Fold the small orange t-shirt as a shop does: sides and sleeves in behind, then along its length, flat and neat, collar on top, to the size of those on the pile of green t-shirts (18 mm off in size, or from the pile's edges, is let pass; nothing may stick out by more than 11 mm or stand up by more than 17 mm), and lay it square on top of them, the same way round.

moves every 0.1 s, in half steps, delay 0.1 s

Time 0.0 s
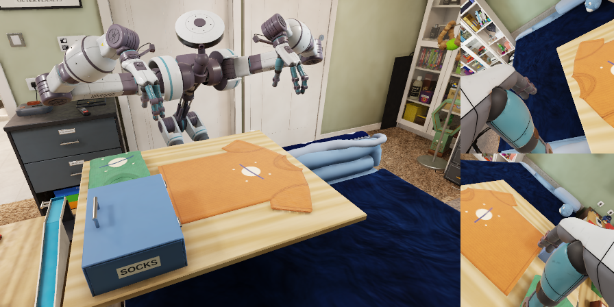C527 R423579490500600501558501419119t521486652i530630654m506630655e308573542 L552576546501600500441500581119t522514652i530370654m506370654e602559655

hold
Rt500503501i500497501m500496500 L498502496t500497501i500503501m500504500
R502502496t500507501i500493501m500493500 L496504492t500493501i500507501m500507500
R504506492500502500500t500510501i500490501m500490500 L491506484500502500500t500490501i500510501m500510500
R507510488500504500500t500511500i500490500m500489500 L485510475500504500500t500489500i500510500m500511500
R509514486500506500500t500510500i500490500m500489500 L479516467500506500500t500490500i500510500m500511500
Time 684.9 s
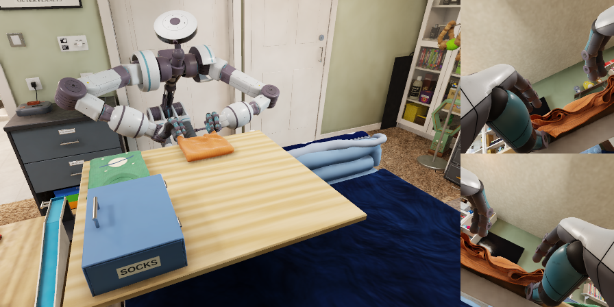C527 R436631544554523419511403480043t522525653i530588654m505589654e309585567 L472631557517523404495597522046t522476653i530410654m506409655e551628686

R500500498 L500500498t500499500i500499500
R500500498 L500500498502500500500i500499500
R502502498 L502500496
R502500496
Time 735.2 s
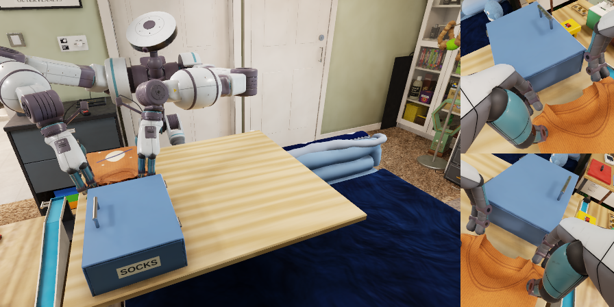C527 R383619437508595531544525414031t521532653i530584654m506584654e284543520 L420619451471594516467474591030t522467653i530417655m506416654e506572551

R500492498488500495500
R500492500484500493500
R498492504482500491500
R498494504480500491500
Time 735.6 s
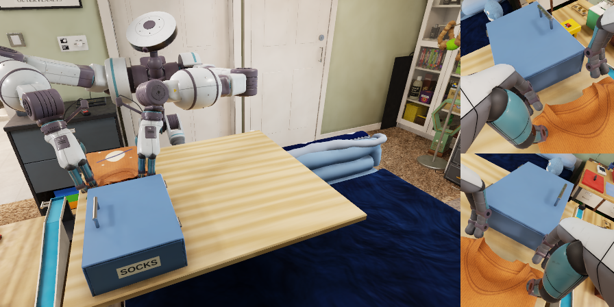C527 R383617436511597523544516412031t521532653i530584654m506584654e280543522 L420619451471594516467474591030t522467653i530417655m506416654e506572551

R498492504478500491500
R498494504478500491500
R498496506480500491500
R498498506478500491500
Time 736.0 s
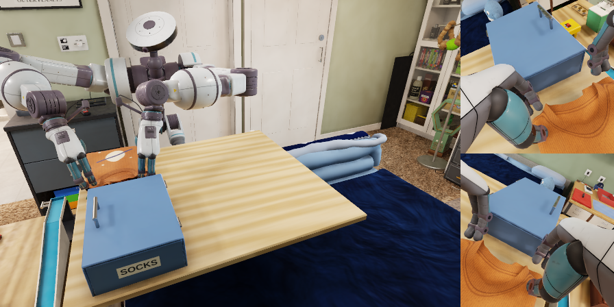C527 R383616436517598509545500411031t521532653i530584654m506584654e274544527 L420619451471594516467474591030t522467653i530417655m506416654e506572551

R498500506478500491500
R498502506478500491500
R498502506480500491500
R498504504484500493500
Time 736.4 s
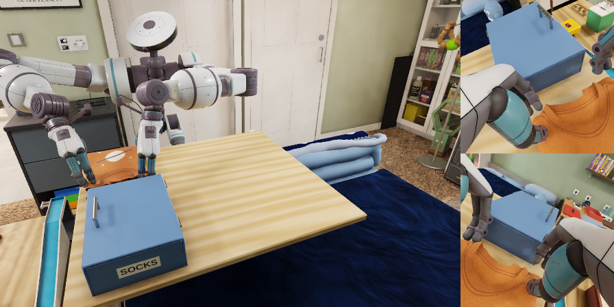C527 R383616437523597493544483412031t521532653i530584654m506584654e267545531 L420619451471594516467474591030t522467653i530417655m506416654e506572551

R498504502488500495500
L500500498
hold
hold
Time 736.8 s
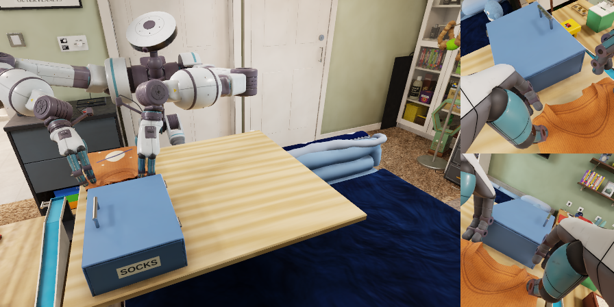C527 R382616437526595485543474414031t521532653i530584654m506584654e264548533 L420619451471594516467474591030t522467653i530417655m506416654e506572551

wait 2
R502500498
R502500496
R502502494
R502502492
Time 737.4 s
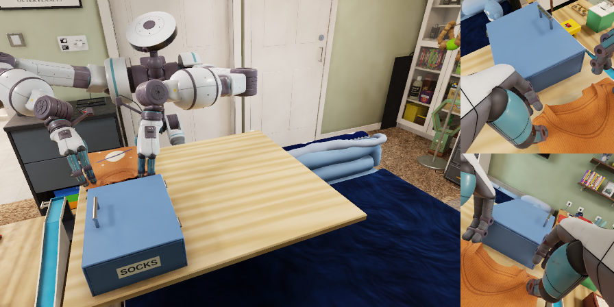C527 R383616436526595485543474414031t521532653i530584654m506584654e264548533 L420619451471594516467474591030t522467653i530417655m506416654e506572551

R504500492500498500500
R504500494
R502500496
R502500496
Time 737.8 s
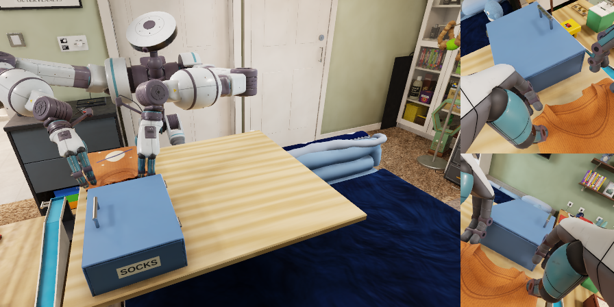C527 R384616435526595485544474414031t521532653i530584654m506584654e266548532 L420619451471594516467474591030t522467653i530417655m506416654e506572551

R502500496
hold
hold
hold
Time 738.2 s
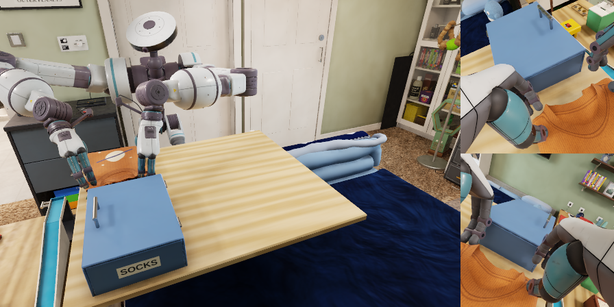C527 R384616434526595485544474414031t521532653i530584654m506584654e266547531 L420619451471594516467474591030t522467653i530417655m506416654e506572551

R500502500
R498504498
R498506498
R498506500500502500500
R500504500
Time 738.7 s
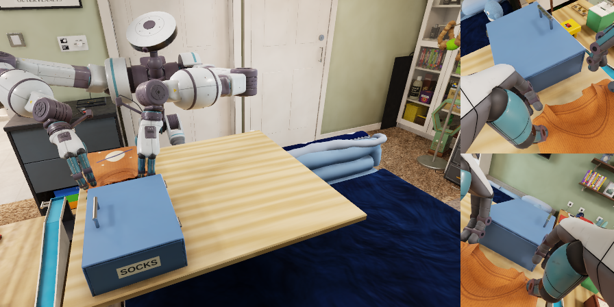C527 R384617434526595485544474414031t521532653i530584654m506584654e266548531 L420619451471594516467474591030t522467653i530417655m506416654e506572551

R500502500
R500502500
hold
hold
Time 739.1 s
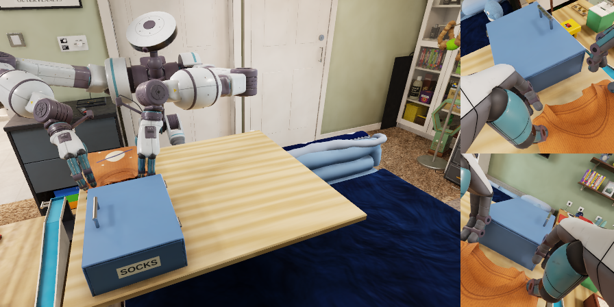C527 R384618434526595485543474414031t521532653i530584654m506584654e266548531 L420619451471594516467474591030t522467653i530417655m506416654e506572551

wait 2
R500500498
R502500496
R502500496
R502500496
R502500496
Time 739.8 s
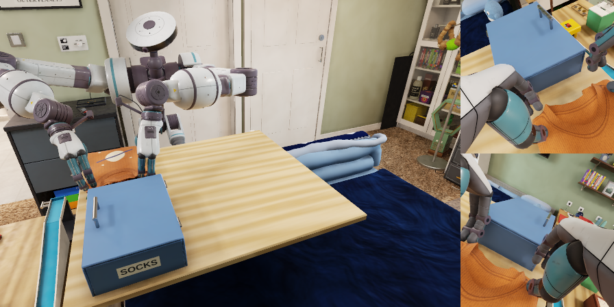C527 R384618433526595485543474414031t521532653i530584654m506584654e267548531 L420619451471594516467474591030t522467653i530417655m506416654e506572551

R502500496
R502500496
R502500496498500500500
R502500496
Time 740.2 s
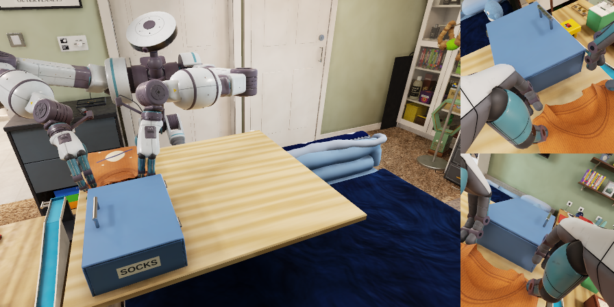C527 R384618433526595485543474414031t521532653i530584654m506584654e267548530 L420619451471594516467474591030t522467653i530417655m506416654e506572551

R502500496
hold
hold
hold
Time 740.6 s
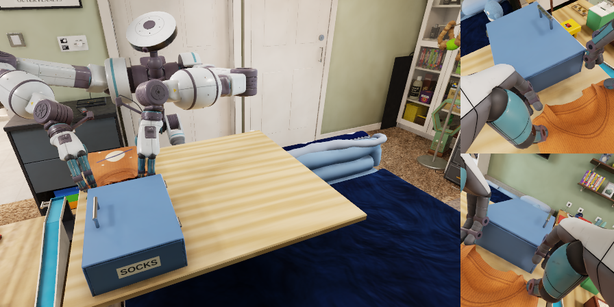C527 R385618432526595484543473414031t521532653i530584654m506584654e268548530 L420619451471594516467474591030t522467653i530417655m506416654e506572551

R498496502
R498490504502500504500
R500484506504500508500
R502480508504500510500
R499484512505500512500e508482500
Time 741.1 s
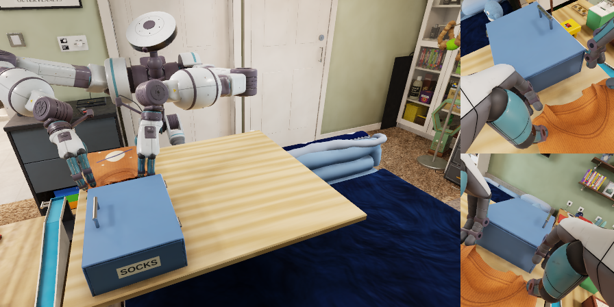C527 R384616433524596485544475414031t521532653i530584654m506584654e268546530 L420619451471594516467474591030t522467653i530417655m506416654e506572551

R497488516507498512500
R493494520508498510500
R491498524508498508500
R489500528510498506500
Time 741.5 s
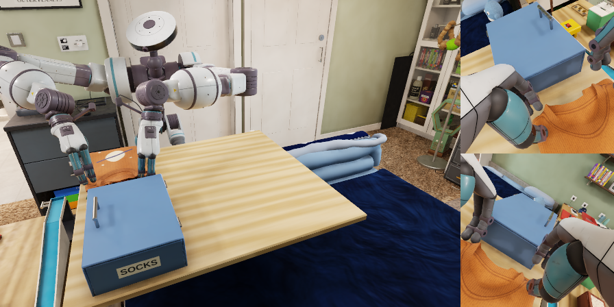C527 R383613436516598489547483413031t521532653i530584654m506584654e270542531 L420619451471594516467474591030t522467653i530417655m506416654e506572551

R489500530510498506500
R489500530510498506500
R491500528510498506500
R493500526508498506500
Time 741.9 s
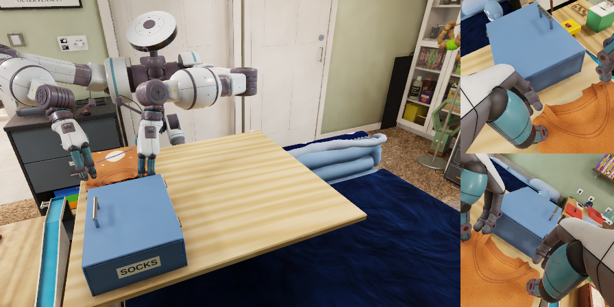C527 R381614442512599496548491413031t521532653i530584654m506584654e268541533 L420619451471594516467474591030t522467653i530417655m506416654e506572551

R493504522508498506500
R495514518508498504500
R495522514506500504500
R498522510504500502500
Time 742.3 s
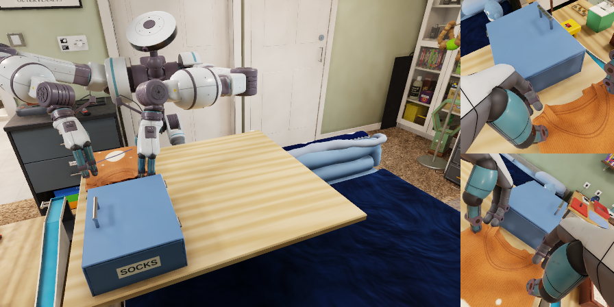C527 R379615447508600501550497413031t521532653i530584654m506584654e268540533 L420619451471594516467474591030t522467653i530417655m506416654e506572551

R498516506
R500508502502500500500
hold
R500500500
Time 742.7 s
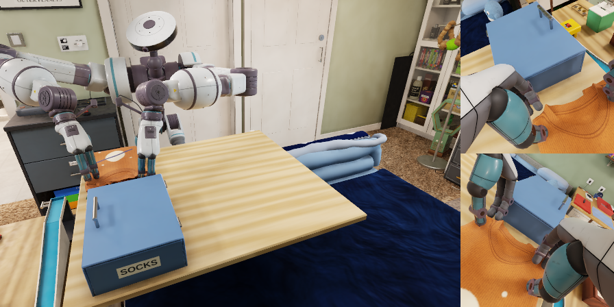C527 R379618449507600503550500413031t521532653i530584654m506584654e268541533 L420619451471594516467474591030t522467653i530417655m506416654e506572551

hold
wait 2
R500502500
hold
R500504500
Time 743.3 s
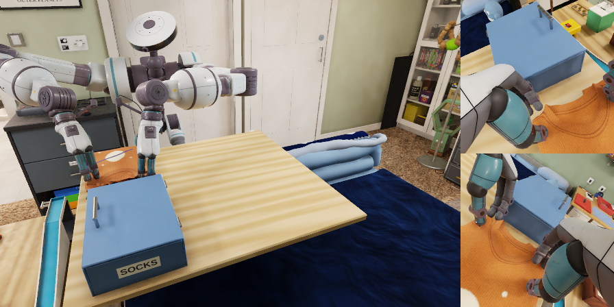C527 R378618449507600504550500413031t521532653i530584654m506584654e268541533 L420619451471594516467474591030t522467653i530417655m506416654e506572551

hold
hold
R500502500
hold
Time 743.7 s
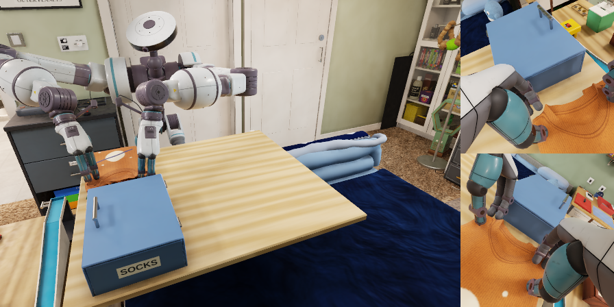C527 R378619449507600504550500413031t521532653i530584654m506584654e268541533 L420619451471594516467474591030t522467653i530417655m506416654e506572551

R500504500
hold
hold
R502502500
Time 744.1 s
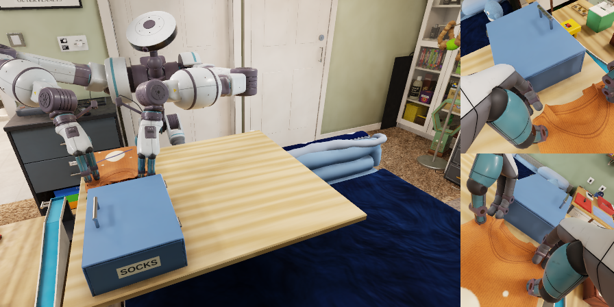C527 R379619449507600504550500413031t521532653i530584654m506584654e268541533 L420619451471594516467474591030t522467653i530417655m506416654e506572551

hold
R500502500
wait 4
Rt500501500
R500502500
hold
hold
R502502498
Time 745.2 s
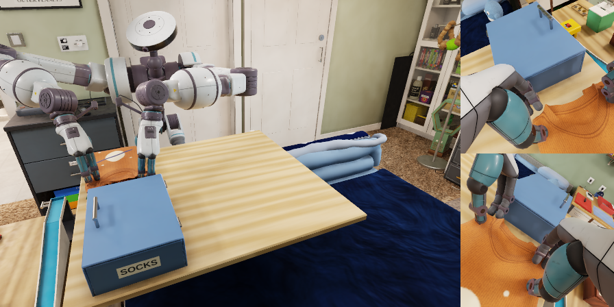C527 R379620449507600504550500413030t522533653i530584654m506584654e268541533 L420619451471594516467474591030t522467653i530417655m506416654e506572551

R502502496
R502502494
R502502494t500499500m500500501
R502502494
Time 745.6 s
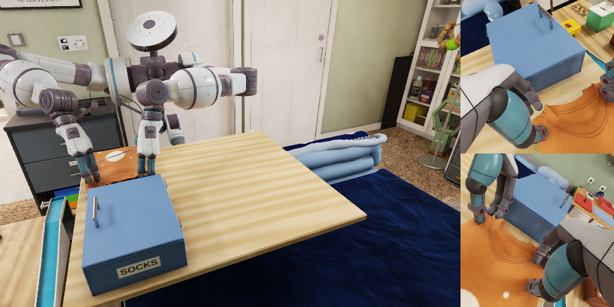C527 R379620448506600504550500413030t521533653i530583654m506583654e268541532 L420619451471594516467474591030t522467653i530417655m506416654e506572551

hold
R502502496t500501500
hold
hold
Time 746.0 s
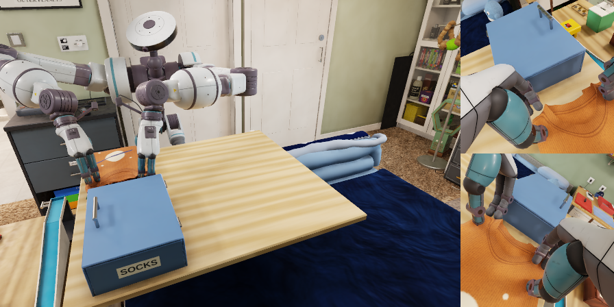C527 R379620447506600504550500413031t521532653i530583654m506583655e269541532 L420619451471594516467474591030t522467653i530417655m506416654e506572551

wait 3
R500502498t500502499
hold
R500502496m501501500
R502502496t499501500
R502502496m500502500
R502502494t500501500m499500500
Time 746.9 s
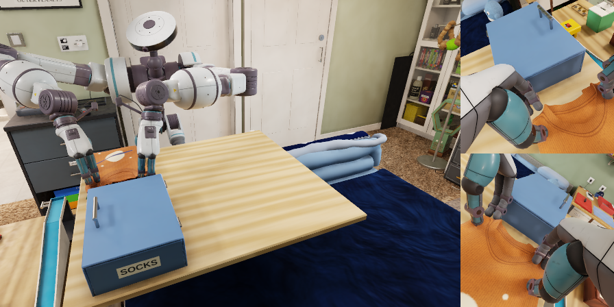C527 R380620447507600504550500413030t521533653i530583654m507583654e270541531 L420619451471594516467474591030t522467653i530417655m506416654e506572551

R502502494t501504500i500498500m499498500
R502502494t501505499i500497500
R502502494m500498500
R502502494t500502500
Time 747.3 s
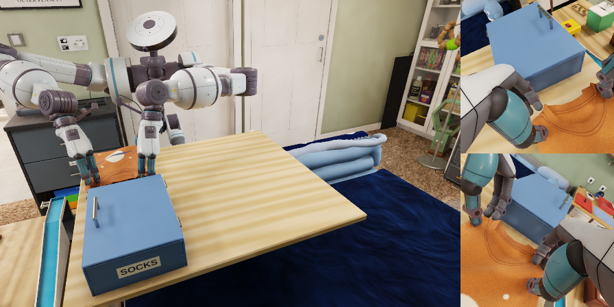C527 R380620446507600504550500413025t522536653i530581654m506581654e270541531 L420619451471594516467474591030t522467653i530417655m506416654e506572551

hold
R500502496t500499500i500501500
hold
hold
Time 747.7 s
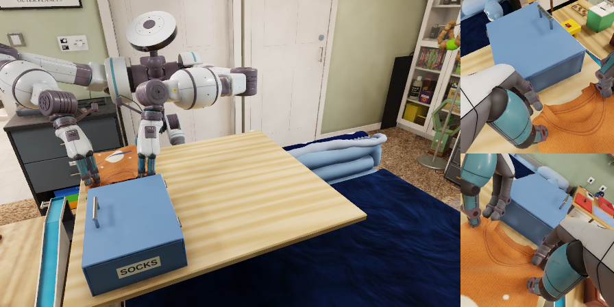C527 R380620445507600504550500413024t522535653i530580654m506580654e271540530 L420619451471594516467474591030t522467653i530417655m506416654e506572551

R502502498
hold
hold
R500502500
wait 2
R498502502
R498502504
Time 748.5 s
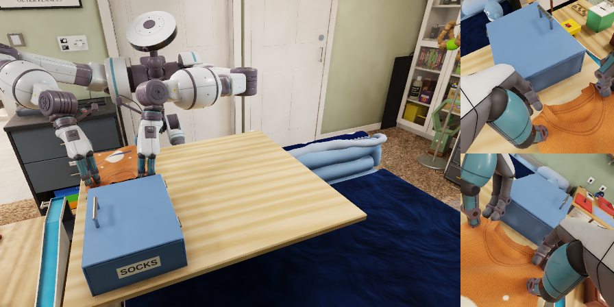C527 R380621445507600504550500413025t522534653i530581654m506580654e271540530 L420619451471594516467474591030t522467653i530417655m506416654e506572551

R498502504t499500501
R498502504
R498502504
R498502506t500499500
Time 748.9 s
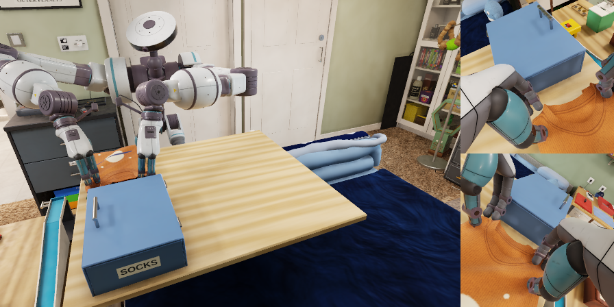C527 R380620446507600504550500413025t522536653i530581654m506580654e270541531 L420619451471594516467474591030t522467653i530417655m506416654e506572551

R498502506t500499500m500499500
R498502506
R498502506
hold
